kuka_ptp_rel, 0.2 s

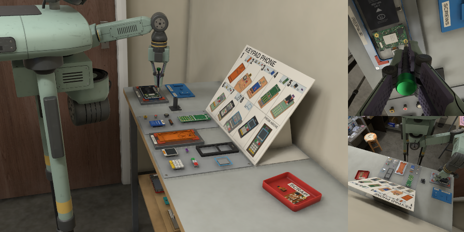R joints -94 107 71 109 67 102 -85, 574 252 933, 0 0 -100, 90 -43 0, 6. Torso joints 557. Base. Camera 26 -1025 1420, 40 81 -42, 90 -43 3

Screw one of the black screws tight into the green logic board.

PTP_REL {A1 -0.44, A2 -0.25, A3 -0.09, A4 0.41, A5 0.46, A6 -0.05, A7 25.92}
GRIP(0.5)
SET_torso({t1 1.1})
